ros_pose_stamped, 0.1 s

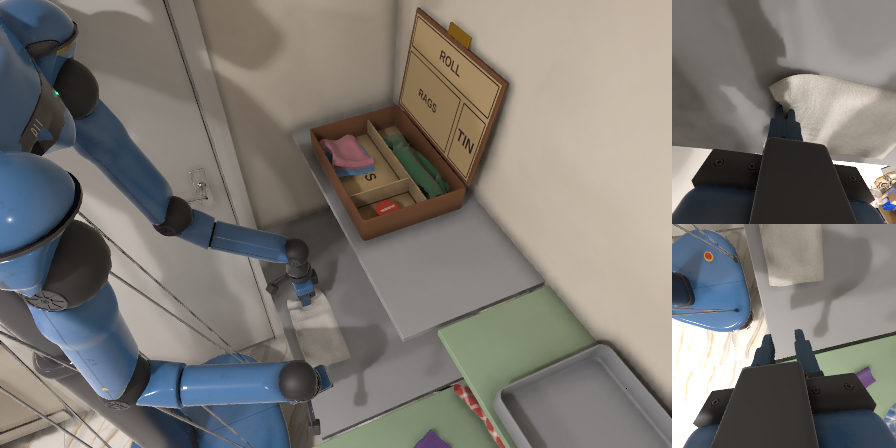R 355 -236 122, 17 27 -95, 98 0 18, 31. L 420 66 14, 0 -5 -100, 2 -100 5, 3. Base. Camera 303 -669 1196, 20 63 -75, 93 -36 -5
right_pose: {position: {x: 0.3551, y: -0.2358, z: 0.1216}, orientation: {x: -0.689, y: -0.706, z: -0.159, w: 0.035}}
right_gripper: {position: 0.0308}
left_pose: {position: {x: 0.4198, y: 0.0656, z: 0.0136}, orientation: {x: 1.000, y: 0.009, z: 0.001, w: 0.025}}
left_gripper: {position: 0.0034}
base: {forward: 0.0000, left: 0.0000, turn_left: 0.000}

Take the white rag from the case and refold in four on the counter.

right_pose: {position: {x: 0.3551, y: -0.2358, z: 0.1215}, orientation: {x: -0.689, y: -0.706, z: -0.159, w: 0.035}}
left_pose: {position: {x: 0.4189, y: 0.0651, z: 0.0169}, orientation: {x: 1.000, y: 0.007, z: 0.001, w: 0.025}}
left_gripper: {position: 0.0000}
base: {forward: -0.0001, left: 0.0000, turn_left: 0.000}
